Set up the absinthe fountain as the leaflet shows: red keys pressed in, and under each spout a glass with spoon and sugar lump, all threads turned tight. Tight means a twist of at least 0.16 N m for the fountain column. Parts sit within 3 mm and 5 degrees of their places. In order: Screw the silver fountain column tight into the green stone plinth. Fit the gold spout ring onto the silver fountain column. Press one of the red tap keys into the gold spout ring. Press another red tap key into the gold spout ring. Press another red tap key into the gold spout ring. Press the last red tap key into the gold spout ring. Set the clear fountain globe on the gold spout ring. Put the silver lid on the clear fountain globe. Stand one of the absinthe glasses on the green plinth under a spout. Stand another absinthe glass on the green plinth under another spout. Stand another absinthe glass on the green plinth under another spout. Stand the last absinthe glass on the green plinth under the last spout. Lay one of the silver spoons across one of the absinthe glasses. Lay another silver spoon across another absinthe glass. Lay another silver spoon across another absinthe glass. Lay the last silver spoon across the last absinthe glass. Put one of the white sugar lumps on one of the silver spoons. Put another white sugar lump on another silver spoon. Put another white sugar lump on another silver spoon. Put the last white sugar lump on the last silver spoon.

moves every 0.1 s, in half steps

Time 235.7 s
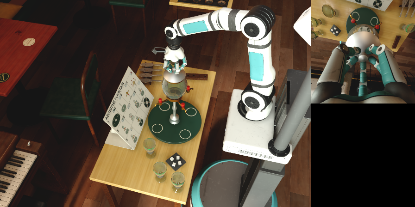C551 R513786534500600500585500553032t500476646i523493646m514520646r486520646l477493646e586678480

Rm501501501r498501501l498499501
hold
hold
R502476503498500501500t500497500i503498500m502503500r498503500l497499500
R506456511t500493500i507497500m504506500r496506500l494498500
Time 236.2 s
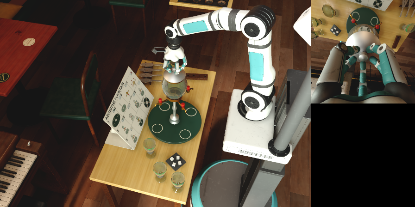C551 R512784534500600500585500553037t500473647i525492647m516522647r484522647l474492647e587678480

R516458531495502504500t500490500i510496500m506508500r494508500l491497500
R526472553490504507500t500489500i511496500m507509500r493509500l489496500
R534498577487506510500t500489500i512496500m507510500r493510500l488496500
R538526592485506514500t500489500i512496500m507510500r493510500l488496500
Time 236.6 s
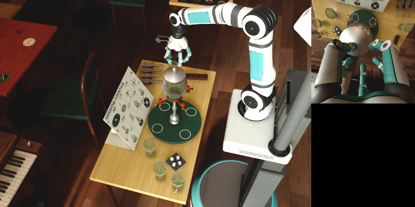C551 R516778542496600495586506551057t500463647i535488647m521529647r478530647l465489647e588678483

R537546600485508517500t500488500i512496500m507510500r493510500l488496500
R538556602485510517500t500488500i512496500m507510500r493510500l488496500
R536566599488512517500t500488500i511497500m507510500r493510500l488496500
R530572595491514517500t500489500i512496500m508510500r493510500l488496500
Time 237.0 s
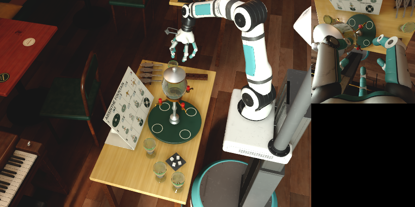C551 R524791567481597483587524542089t500447647i550484647m530542647r469542647l450484647e583683500

R525578589492514519500t500489500i512496500m508510500r493510500l488496500
R522584584493516520500t500492500
R521586583493518520500
R521588580493518520500
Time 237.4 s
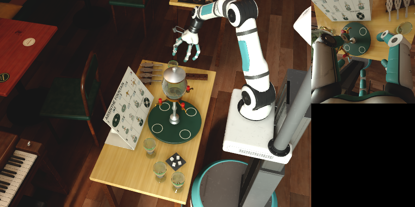C551 R529809586465591479587540530111t500436647i561480647m538552647r463551647l439480647e582695521

R519590577496518521500
R516592576499518521500
R516592576500518523500
R516592573500520523500
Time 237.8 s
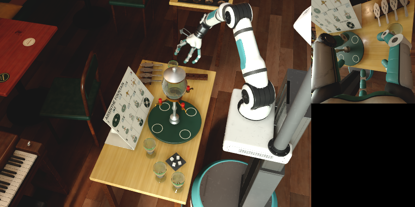C551 R532827602450585481583553518112t500435647i562480647m538552647r462552647l438480647e584713539

R516592573500520523500
R515592572503520523500
R512594571503522523500
R510594568504522522500
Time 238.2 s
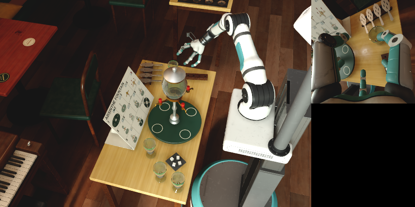C551 R535850621432573491573568505113t500435647i562480647m538552647r462552647l438480647e589736552

R498588557506520521500
R486576544505516516500
R475556524503510510500
R472536509
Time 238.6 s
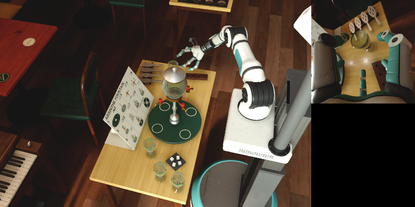C551 R533867632424565500564576498113t500435647i562480647m538552647r462552647l438480647e591758557

R480514500
R493502498
hold
hold
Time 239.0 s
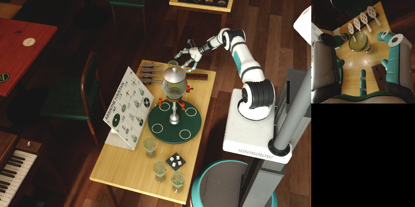C551 R530870632423564501564577498113t500435647i562480647m538552647r462552647l438480647e590761556

hold
hold
hold
R499496496
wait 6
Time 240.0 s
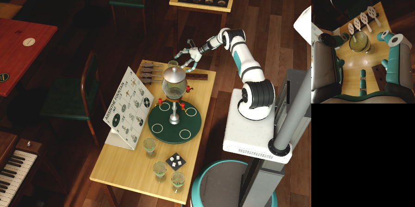C551 R530869632423564501564577498113t500435647i562480647m538552647r462552647l438480647e589761556

R488508497
R475518497
R466526496503500500500
R465526497
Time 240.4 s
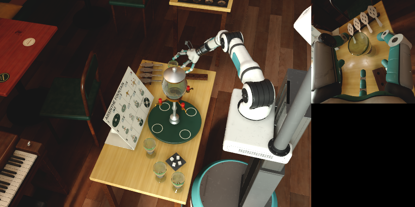C551 R525873632423564501564577499113t500435647i562480647m538552647r462552647l438480647e587765556

R466526498
R470524500
R476520498
R480514497
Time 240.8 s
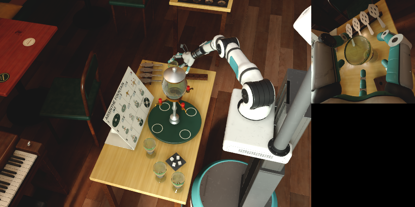C551 R519879632423564501564577499113t500435647i562480647m538552647r462552647l438480647e583773555

R488508497
hold
hold
hold
Ri488504500m492490500r507490500l512504500
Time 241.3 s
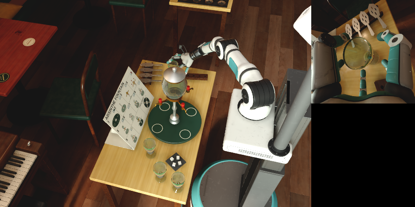C551 R517881632423564502564577499113t500435647i562480647m538552647r462552647l438480647e582775555

Ri492503501m493491500l507502502
Ri492503501m493491500l507502502
Ri494502502m494492500r506492500l506502502
Ri493502501m495493500r505493500l508502501
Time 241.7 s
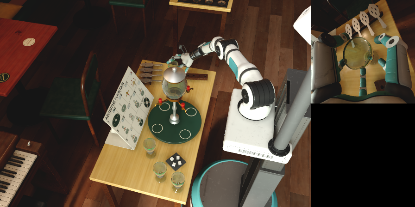C551 R517881632423564502564577499097t500435647i553483648m531542647r469542647l446483649e582775555

Ri493502501m495493500r505493500l509503500
Ri492503500m495493500r505493500l509503500
Ri492503500m495493500r505493500l509503500
Ri492503500m495493500r505493500l508503500
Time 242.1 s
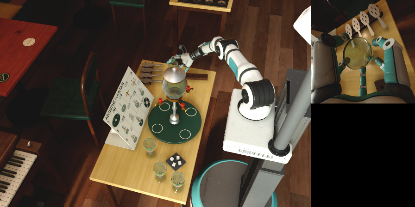C551 R517881632423564502564577499085t500435647i545485649m526535647r475535647l455486649e582775555

Ri492503500m496494500r504494500l508503500
Ri492503500l508503500
Ri491502499r502498499l509502499
R502494499i491502499
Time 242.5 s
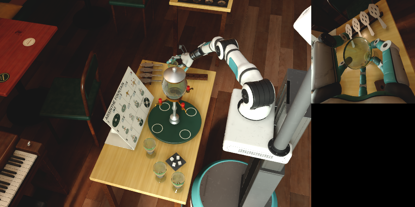C551 R517880632423564502564577499074t500435647i539488650m521529647r479529647l461488650e583775555

R501478494500498500500
R499460486500496500500
R496458465500486500500m499499499r500499500
R495468441500476500500
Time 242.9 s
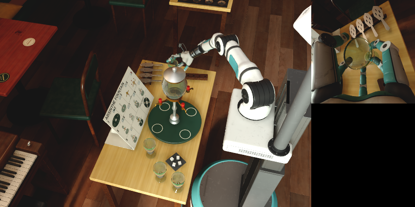C551 R516875629423564498564577502074t500435647i539489650m521529647r480529647l461489650e582767555

R491476419500466500500
R489482400500458500500
R487486389500454500500
R485488383498454501500
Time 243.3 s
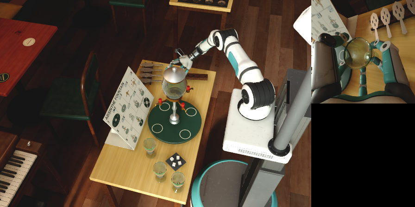C551 R514871608427565476561576521074t500435647i539489650m521528646r479528647l461489650e578757554

R485492383498454501500
R484496384500456500500
R482504391500460500500
R476512397497466500500
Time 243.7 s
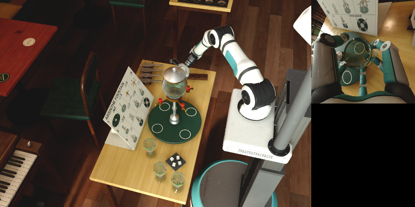C551 R511871585437565457553576538074t500435647i539489650m521528646r479528647l461489650e571751551

R465514411497476500500
R456512426500486500500
R459508446
R470504465
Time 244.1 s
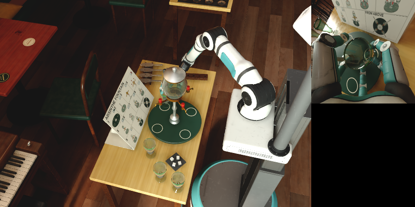C551 R501874566445565447546576545074t500435647i539489650m521528646r479528647l461489650e563750547

R487502483
R498498494
hold
hold
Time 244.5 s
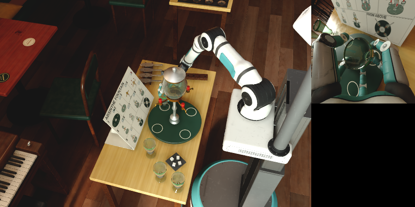C551 R500875564445564447546576545074t500435647i539489650m521528646r479528647l461489650e561750546

hold
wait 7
R500504497
R500510497
R500508497
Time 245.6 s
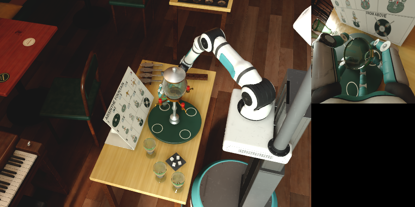C551 R499877564445564447546577545074t500435647i539489650m521528646r479528647l461489650e561751546

hold
hold
Ri509497500m505506500r495506500l491497500
Ri511497501m505508501r494508501l489497501
Ri512496501m506508501l488496501
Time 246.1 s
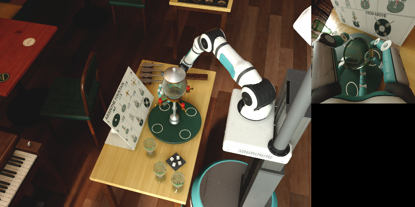C551 R499877564445564447546577545080t500435647i543487650m523532647r476532647l456487650e561752546

Ri508497500m506508501r495508501l491497500
Ri505498498m505507500r495507500l495498498
Ri504498498m505507500r495507500l496497498
Ri504498498m505507499r495506499l496497498
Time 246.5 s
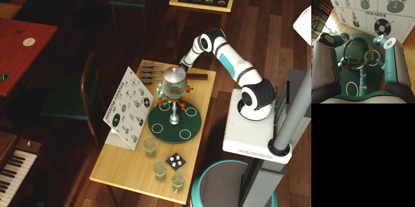C551 R499877564445564447546577545093t500435647i551484649m529540647r471540648l448484649e561752546

Ri504498498m504506499r496506499l497498498
hold
Ri501499498
Rm501501500l500500499
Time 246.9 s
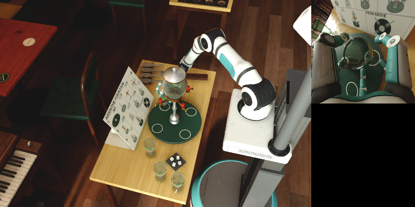C551 R499877564445564447546577545103t500435647i555482647m533546646r467546647l446482647e561752546

hold
R504496499
R519490511
R535482523
R552480525498502504500
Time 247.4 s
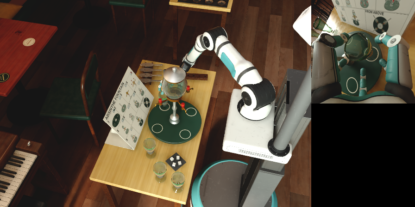C551 R505874567444564447546577545103t500435647i555482647m534546646r467546647l446482647e564751548

R566484517498506507500
R576500494496510511500
R581514468495512514500
R583522444494514515500
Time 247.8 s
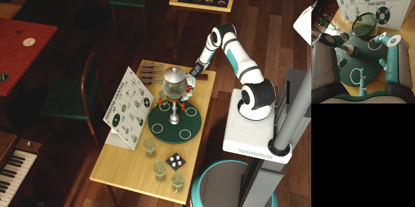C551 R521876565435557450542582538103t500435647i555482647m534546646r467546647l446482647e575749552

R581520428493516518500
R579516412495514519500
R576508402495512519500
R563500391495508516500
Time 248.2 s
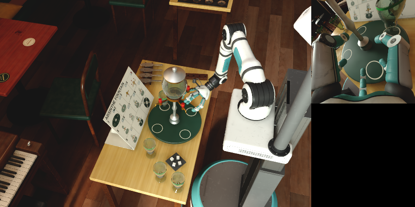C551 R536878548423546455535588531103t500435647i555482647m534546646r467546647l446482647e588750555

R547492383497504512500
R526484379498498507500
R509480377498494504500
R493478376498492501500
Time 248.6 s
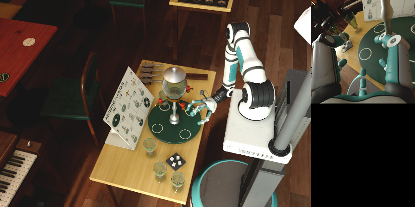C551 R542875518420540454529591530103t500435647i555482647m534546646r467546647l446482647e592749556

R483478379499490498500
R471476381502490496500
R464476384502492493500
R455478399502500493500
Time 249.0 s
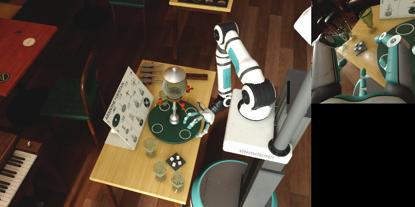C551 R536870493425543450531590532103t500435647i555482647m534546646r467546647l446482647e577745552

R449480413504508492500
R448482429504512489500
R447484450503516488500
R445486464504520489500
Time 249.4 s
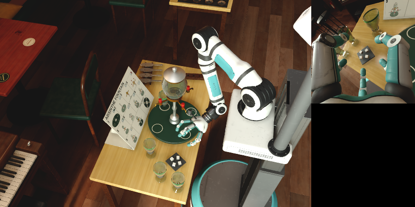C551 R525867480425551458540586532103t500435647i555482647m534546646r467546647l446482647e550741536

R437488478503522488500
R425490492502526486500
R416490502502528486500
R411496505499528486500
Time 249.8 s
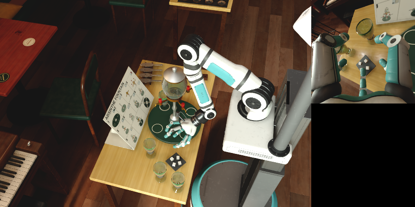C551 R506865478424560474556580523103t500435647i555482647m534546646r467546647l446482647e531731510

R409506509497526487500
R426514506498518491500
R451518502
R477512500
